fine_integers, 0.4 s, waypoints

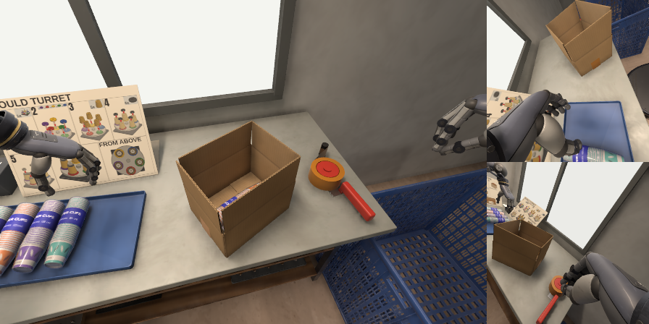R 467 -344 1108, 5 33 -94, 74 62 26, 0, tips 15 41 124, 21 51 126, 4 49 125, -12 51 122, -28 53 109. L 427 407 990, -19 12 -97, -66 72 22, 62, tips 15 -8 124, 21 -85 126, 4 -85 125, -13 -86 121, -28 -88 109. Base. Head 4 46. Camera 130 5 1391, 70 4 -72, 6 -100 0
46725,-34399,110808,-12276,-27534,-5006,0,1476,4105,12354,2119,5102,12555,415,4934,12499,-1223,5097,12196,-2793,5322,10933,42678,40693,99011,11005,-27831,-2830,6231,1504,-782,12417,2132,-8512,12555,371,-8514,12539,-1287,-8564,12133,-2771,-8753,10911,0,0,0,617,7999

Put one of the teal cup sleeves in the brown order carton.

46750,-34434,110783,-12279,-27536,-4996,23,1479,4327,12284,2060,4853,12460,419,4889,12477,-1223,5145,12195,-2783,5397,10933,40522,48744,92903,4546,-30608,-2737,6259,1508,-792,12419,2124,-8452,12544,373,-8527,12539,-1281,-8513,12160,-2761,-8751,10911,-13,0,2,612,7996
